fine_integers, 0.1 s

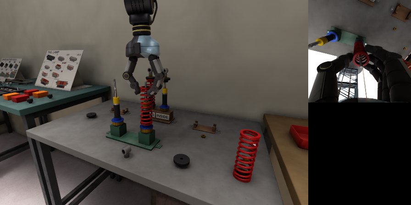R 647 -8 221, 0 -5 -100, 18 -98 5, 40, tips 0 -30 175, 30 23 177, 0 34 179, -30 22 177. Camera 141 -244 343, 89 35 -30, 37 -93 0
64726,-817,22132,30802,2775,-112,4047,0,-2978,17515,3034,2251,17681,0,3399,17901,-3034,2241,17672

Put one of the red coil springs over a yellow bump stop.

64681,-820,21498,30798,2774,-107,2590,0,-2146,17271,3034,2323,17683,0,1926,17568,-3034,2315,17683
